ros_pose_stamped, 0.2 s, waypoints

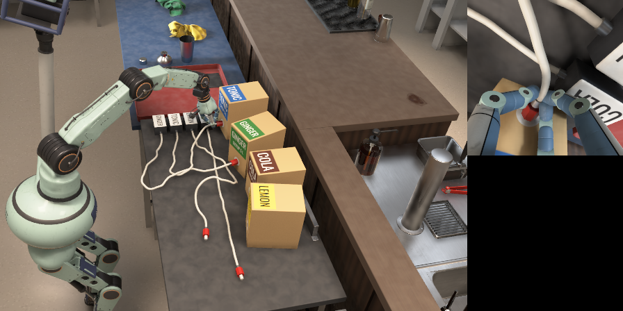R 607 343 54, 28 0 -96, -2 100 0, 2, tips 0 -16 146, 1 3 146, -7 5 141. Base. Camera 194 -1452 1504, 21 72 -67, 97 -23 7
pose: {position: {x: 0.6071, y: 0.3434, z: 0.0537}, orientation: {x: -0.011, y: 0.990, z: -0.001, w: 0.140}}
gripper: {position: 0.0025}
thumb: {thumb_x: 0.0000, thumb_y: -0.0159, thumb_z: 0.1458}
index: {index_x: 0.0009, index_y: 0.0029, index_z: 0.1456}
middle: {middle_x: -0.0069, middle_y: 0.0053, middle_z: 0.1411}
base: {forward: 0.0000, left: 0.0000, turn_left: 0.000}

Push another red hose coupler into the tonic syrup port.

pose: {position: {x: 0.6089, y: 0.3444, z: 0.0517}, orientation: {x: -0.011, y: 0.990, z: -0.001, w: 0.140}}
gripper: {position: 0.0248}
thumb: {thumb_x: 0.0000, thumb_y: 0.0071, thumb_z: 0.1308}
index: {index_x: -0.0241, index_y: -0.0141, index_z: 0.1186}
middle: {middle_x: 0.0121, middle_y: -0.0067, middle_z: 0.1251}
